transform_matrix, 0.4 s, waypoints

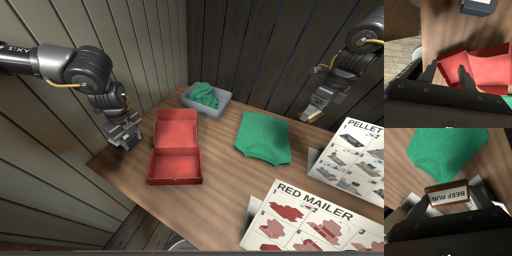R 548 -466 293, 0 0 -100, 51 -86 0, 94. L 458 227 230, 1 -1 -100, 82 -57 1, 50. Base. Head 0 48. Camera 130 1 664, 67 0 -74, 0 -100 0
right matrix: 0.858 0.513 -0.001 0.548 0.513 -0.858 0.001 -0.466 0.000 -0.002 -1.000 0.293; gripper: 0.094
left matrix: 0.571 0.821 0.006 0.458 0.821 -0.571 -0.005 0.227 -0.001 0.008 -1.000 0.230; gripper: 0.050
base: 0.000 0.000 0.000
head: 0.000 0.831

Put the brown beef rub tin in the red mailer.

right matrix: 0.858 0.513 0.000 0.547 0.513 -0.858 0.003 -0.468 0.002 -0.002 -1.000 0.293; gripper: 0.086
left matrix: 0.571 0.821 0.007 0.458 0.821 -0.571 -0.004 0.225 0.001 0.008 -1.000 0.230
base: 0.000 0.000 0.074
